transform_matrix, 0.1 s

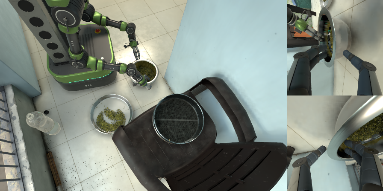R 470 -318 95, 53 19 -82, -19 98 10, 47, tips 0 -33 145, 12 31 146, -12 32 146. L 427 -77 116, 9 -87 -48, -5 47 -88, 41, tips 0 29 146, 12 -29 147, -12 -29 146. Camera 230 -930 1290, 13 39 -91, 97 -23 4
right matrix: -0.823 -0.192 0.535 0.470 -0.107 0.977 0.186 -0.318 -0.558 0.096 -0.824 0.095; gripper: 0.047; thumb: 0.000 -0.033 0.145; index: 0.012 0.031 0.146; middle: -0.012 0.032 0.146
left matrix: -0.994 -0.052 0.094 0.427 -0.107 0.473 -0.875 -0.077 0.001 -0.880 -0.476 0.116; gripper: 0.041; thumb: 0.000 0.029 0.146; index: 0.012 -0.029 0.147; middle: -0.012 -0.029 0.146

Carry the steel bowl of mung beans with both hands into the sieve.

right matrix: -0.823 -0.192 0.535 0.469 -0.107 0.977 0.185 -0.313 -0.558 0.095 -0.824 0.075; gripper: 0.038; thumb: 0.000 -0.028 0.145; index: 0.012 0.026 0.146; middle: -0.012 0.028 0.146
left matrix: -0.994 -0.049 0.102 0.429 -0.113 0.476 -0.872 -0.089 -0.006 -0.878 -0.479 0.109; gripper: 0.033; thumb: 0.000 0.024 0.146; index: 0.012 -0.024 0.147; middle: -0.012 -0.025 0.146
